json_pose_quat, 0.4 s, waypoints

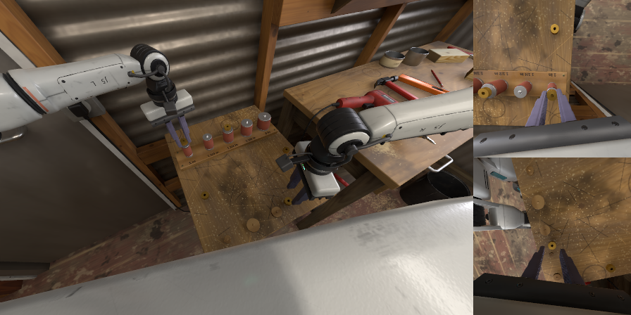R 284 -221 829, 0 0 -100, 99 -12 0, 39. L 541 93 853, 0 0 -100, -42 91 0, 25. Base. Head -12 55. Camera 141 -15 1276, 56 -12 -82, -21 -98 0
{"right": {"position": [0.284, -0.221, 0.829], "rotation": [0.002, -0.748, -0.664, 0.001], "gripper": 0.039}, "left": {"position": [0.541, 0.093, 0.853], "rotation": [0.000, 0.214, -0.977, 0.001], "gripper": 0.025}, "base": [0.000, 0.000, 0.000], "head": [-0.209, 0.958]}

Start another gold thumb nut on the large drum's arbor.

{"right": {"position": [0.284, -0.222, 0.765], "rotation": [0.002, -0.738, -0.674, 0.002]}, "left": {"position": [0.542, 0.094, 0.853], "rotation": [0.000, 0.216, -0.976, 0.001], "gripper": 0.013}, "head": [-0.211, 0.958]}
